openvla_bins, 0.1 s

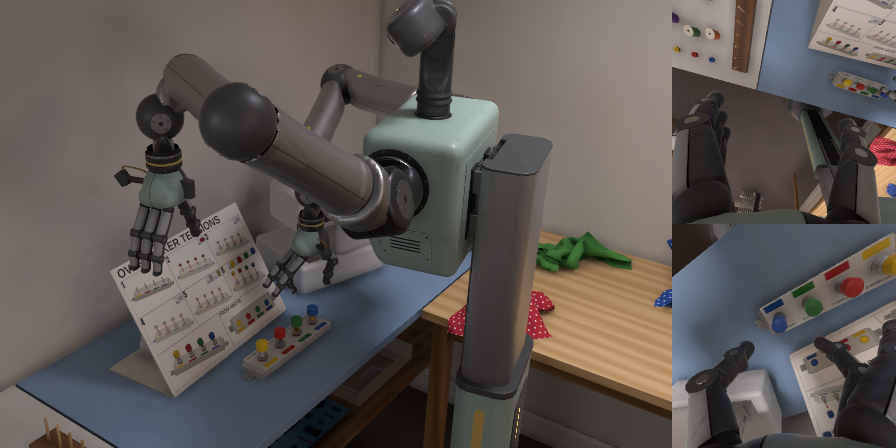R -61 138 1822, -3 90 43, -86 20 -47, 70, tips 0 -44 145, 23 102 129, 0 43 146, -23 103 129. L -287 38 1349, -1 90 43, 40 -39 83, 126, tips 0 76 145, 23 -74 147, 0 -74 147, -23 -74 147. Base. Camera 1047, 2 -90 -43

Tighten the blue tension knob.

123 122 116 128 128 128 142 128 128 128 128 128 128 128 128 128 128 128 128 128 128 128 128 128 128 255 128 128 128 128 128 128 128 128 128 128 128 128 128 128 128
